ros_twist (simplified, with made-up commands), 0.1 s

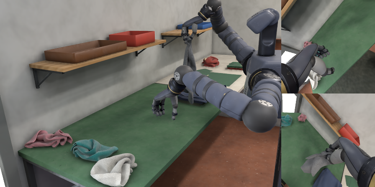R 418 -140 443, 14 1 -99, 99 0 14, 0, tips 14 39 124, 22 52 126, 5 50 126, -13 47 121, -28 49 110. L 458 289 193, 0 0 -100, -82 58 0, 52, tips 15 -13 124, 21 -80 125, 4 -80 125, -13 -81 122, -27 -83 109. Base. Camera 271 1321 647, 27 -91 -32, -96 -26 -5

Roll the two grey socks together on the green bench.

right_twist: {linear: {x: 0.000, y: 0.000, z: 0.000}, angular: {x: 0.00, y: 0.00, z: 0.00}}
right_gripper: {position: 0.000}
right_thumb: {thumb_x: 0.000, thumb_y: 0.000, thumb_z: 0.000}
right_index: {index_x: 0.000, index_y: 0.000, index_z: 0.000}
right_middle: {middle_x: 0.000, middle_y: 0.000, middle_z: 0.000}
right_ring: {ring_x: 0.000, ring_y: 0.000, ring_z: 0.000}
right_little: {little_x: 0.000, little_y: 0.000, little_z: 0.000}
left_twist: {linear: {x: 0.000, y: 0.000, z: 0.000}, angular: {x: 0.00, y: 0.00, z: 0.00}}
left_gripper: {position: 0.052}
left_thumb: {thumb_x: 0.000, thumb_y: 0.000, thumb_z: 0.000}
left_index: {index_x: 0.000, index_y: 0.000, index_z: 0.000}
left_middle: {middle_x: 0.000, middle_y: 0.000, middle_z: 0.000}
left_ring: {ring_x: 0.000, ring_y: 0.000, ring_z: 0.000}
left_little: {little_x: 0.000, little_y: 0.000, little_z: 0.000}
cmd_vel: {linear: {x: 0.000, y: 0.000}, angular: {z: 0.00}}
